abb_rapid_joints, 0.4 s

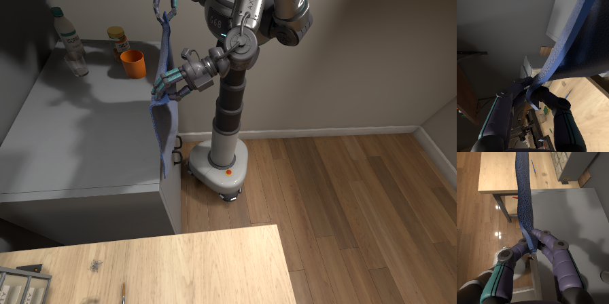R joints 166 36 50 136 105 38 -44, 283 -58 1188, 57 36 -74, 66 -74 15, 0, tips 0 -2 97, 8 4 98, -8 4 98. L joints 148 -12 -17 103 -61 47 57, 482 141 1187, 83 -42 -37, -33 17 -93, 0, tips 0 4 97, 8 -5 98, -8 -3 98. Torso joints 400. Camera 676 415 1480, -50 -28 -82, -61 79 10
T_ROB_R: MoveAbsJ [165.8,36.5,49.8,136.1,104.5,37.9,-43.8], vmax, fine, tool0;
T_ROB_R: g_MoveTo 0.0;
T_ROB_R: Set_thumb [0.0,-2.4,97.3];
T_ROB_R: Set_index [7.6,3.7,97.7];
T_ROB_R: Set_middle [-7.6,3.6,97.6];
T_ROB_L: MoveAbsJ [148.4,-11.5,-17.0,102.6,-60.6,46.7,56.9], vmax, fine, tool0;
T_ROB_L: g_MoveTo 0.0;
T_ROB_L: Set_thumb [0.0,4.2,97.0];
T_ROB_L: Set_index [7.6,-4.8,98.3];
T_ROB_L: Set_middle [-7.6,-3.0,97.5];
Set_torso [400.1];

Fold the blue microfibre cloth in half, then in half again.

T_ROB_R: MoveAbsJ [153.6,52.0,52.4,130.4,95.4,45.3,-56.4], vmax, fine, tool0;
T_ROB_R: Set_thumb [0.0,26.3,73.4];
T_ROB_R: Set_index [7.6,-18.9,82.6];
T_ROB_R: Set_middle [-7.6,-19.2,82.5];
T_ROB_L: MoveAbsJ [140.9,-10.6,-6.8,87.1,-54.8,33.0,54.6], vmax, fine, tool0;
T_ROB_L: Set_thumb [0.0,-24.0,74.6];
T_ROB_L: Set_index [7.6,20.0,81.8];
T_ROB_L: Set_middle [-7.6,19.3,82.2];
